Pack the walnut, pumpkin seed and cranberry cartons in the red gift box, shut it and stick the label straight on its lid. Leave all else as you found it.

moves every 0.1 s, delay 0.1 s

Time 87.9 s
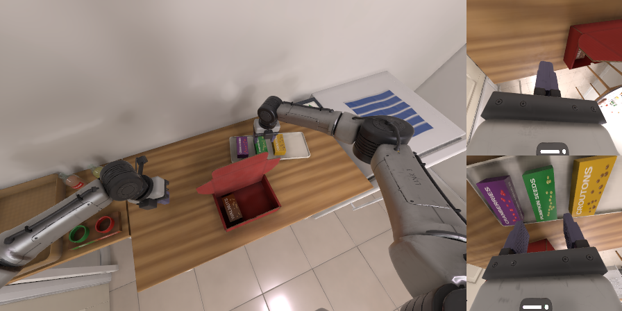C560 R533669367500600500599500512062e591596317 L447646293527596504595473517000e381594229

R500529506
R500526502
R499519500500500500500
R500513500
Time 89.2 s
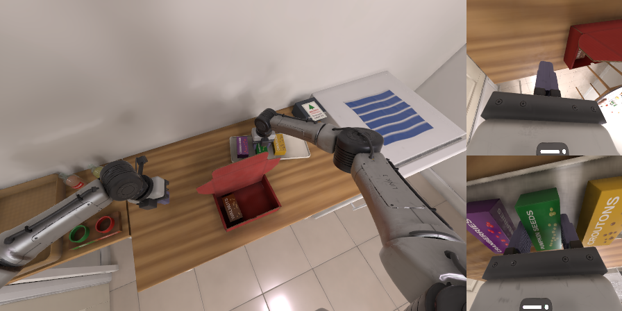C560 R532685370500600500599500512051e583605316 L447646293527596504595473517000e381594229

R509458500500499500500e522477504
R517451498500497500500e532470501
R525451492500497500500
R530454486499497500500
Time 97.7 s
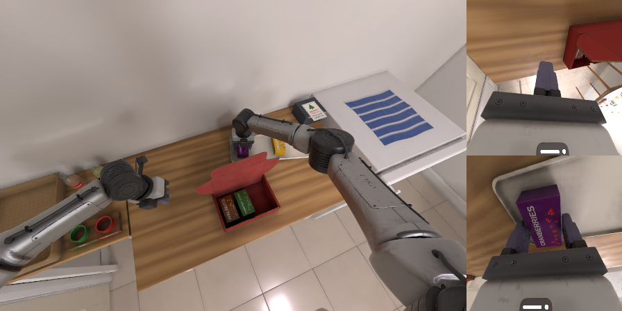C560 R510684367500600500600500505058e566607316 L447646293527596504595473517000e381594229

hold
R500500500500500500496
hold
R500500500500500500496
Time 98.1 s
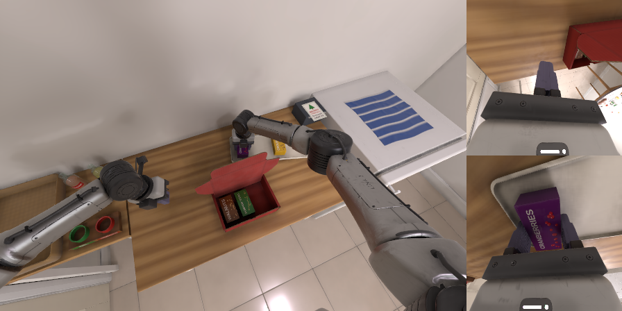C560 R510685368500600500600500505052e566608316 L447646293527596504595473517000e381594229

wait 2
R500487500
R501473500e512483507
R506459501500498500500
R512452501499497500500
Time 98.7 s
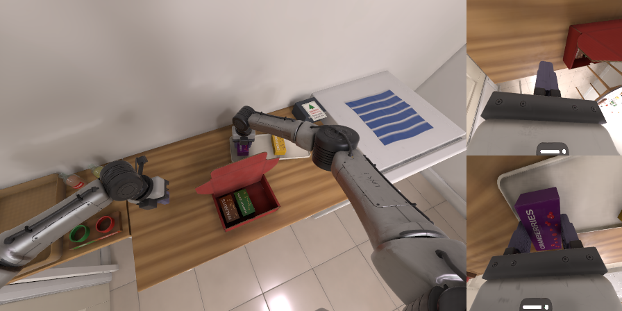C560 R511678367500600501600500505051e568605317 L447646293527596504595473517000e381594229

R520449498499496500500
R524450495500497500500
R527453492500497500500e539474500
R528455488499497500500
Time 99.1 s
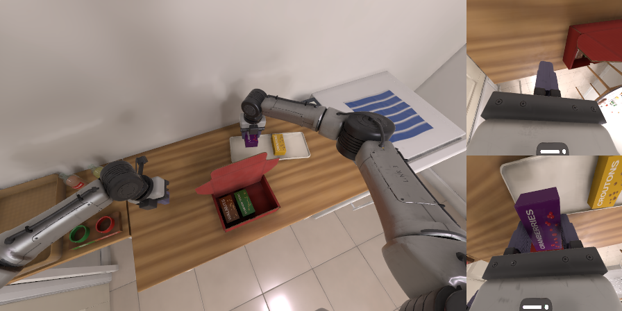C560 R519657366500600501599500510051e582595319 L447646293527596504595473517000e381594229

R529456484499497500500
R529458480499497500500
R529460476500497500500
R529462472500497500500
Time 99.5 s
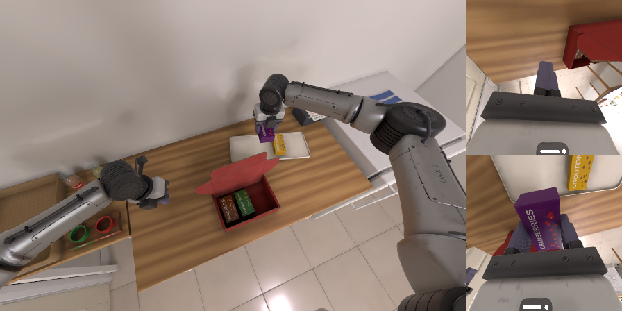C560 R532638359500600500599500515051e599585317 L447646293527596504595473517000e381594229

R528466467499497500500
R525471462499497499500e535484482
R522477457499497499500e533485481
R519483453499496500500
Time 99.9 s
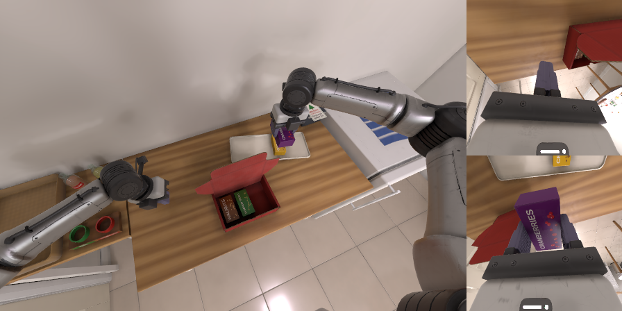C560 R543625344500600501598500519051e615578310 L447646293527596504595473517000e381594229

R513494449499496500500
R506505448500496500500
R497518451500495500500
R489528456499495500500
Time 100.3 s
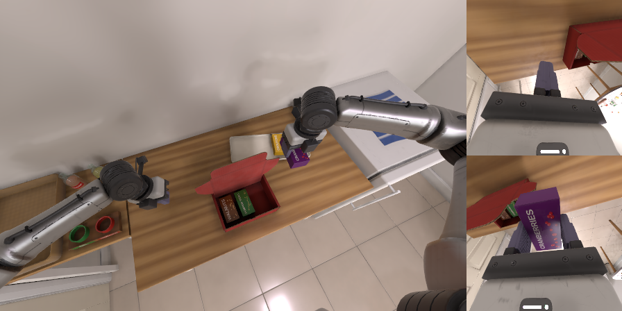C560 R548623323500600501597500525051e626576303 L447646293527596504595473517000e381594229

R482536465499496500500
R478541474499496500500
R475544482499496500500e476523514
R473546488500496501500e472524514
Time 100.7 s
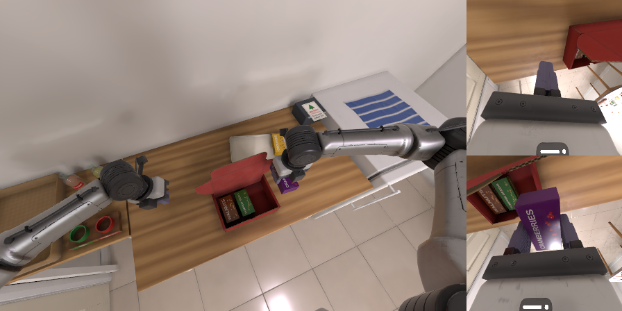C560 R540640309500600500595500531051e622583305 L447646293527596504595473517000e381594229

R472546494500496501500
R473544496500496500500
R479535495
R486523493501498500500
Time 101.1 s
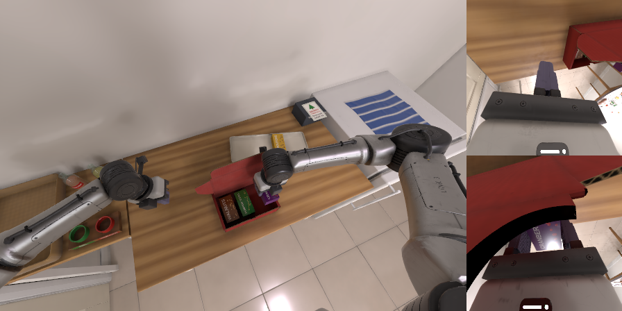C560 R529659306500600500593500537051e610594310 L447646293527596504595473517000e381594229

R494511494
R499503496
hold
hold
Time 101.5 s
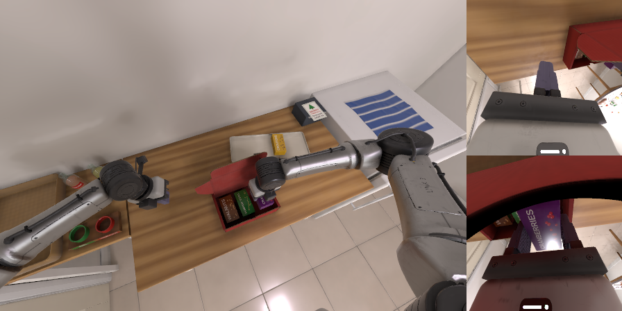C560 R526663304500600500593500538051e605599311 L447646293527596504595473517000e381594229

hold
R501514503
R501528506
R501532506
R500528504e496509498
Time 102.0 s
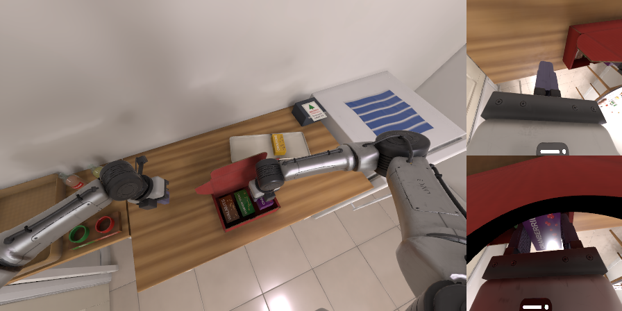C560 R526669305500600500592500538051e605601310 L447646293527596504595473517000e381594229

R500526503e495509498
R500524502e495509498
R500520501
R500516500500500500510
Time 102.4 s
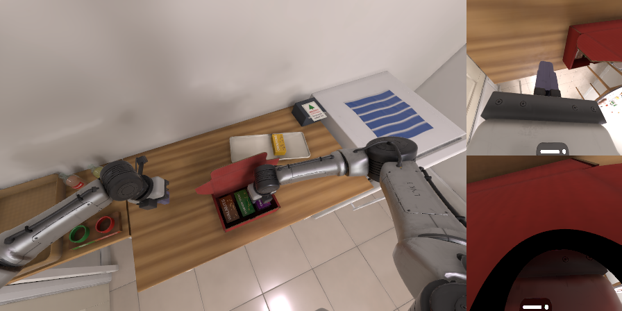C560 R526681306500600500592500538051e603606309 L447646293527596504595473517000e381594229

R500509500500500500506
hold
hold
hold
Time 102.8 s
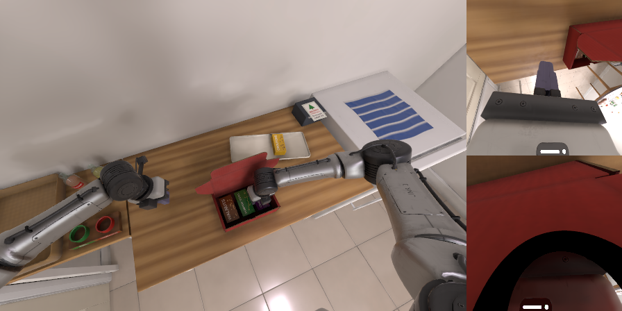C560 R526686306500600500593500538051e602608308 L447646293527596504595473517000e381594229

hold
hold
hold
R500485500
R500469500500500500460
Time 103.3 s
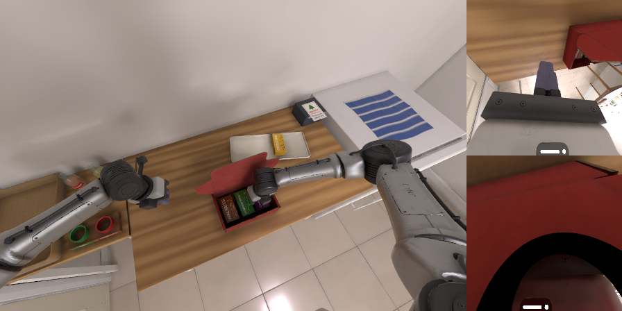C560 R526685306500600500593500538057e602608308 L447646293527596504595473517000e381594229

R500457501500500500460
R499452500500500500460
R494450500e501476509
R489450501499500500460
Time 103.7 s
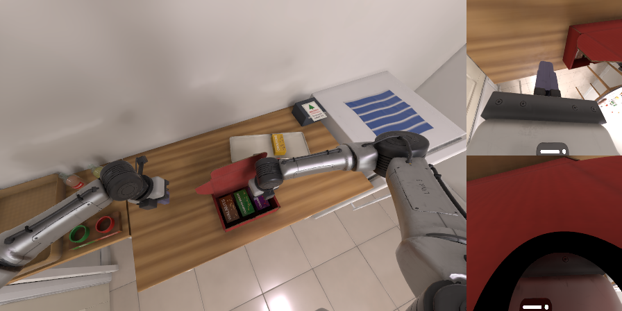C560 R526666306500600501593500538045e605601310 L447646293527596504595473517000e381594229

R485451502499500500460
R483451503
R483452503
R483452504
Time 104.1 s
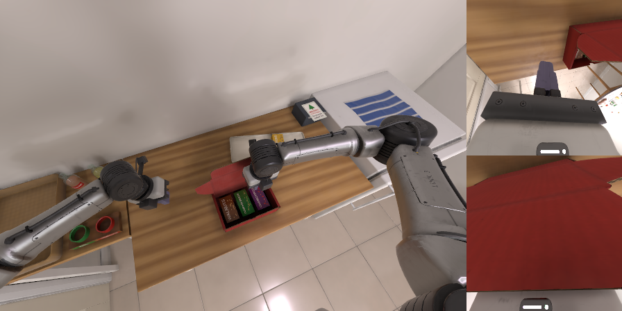C560 R520645307500600500592500538009e601592315 L447646293527596504595473517000e381594229

R483452505e483475512
R482454507
R479462515
R476473522
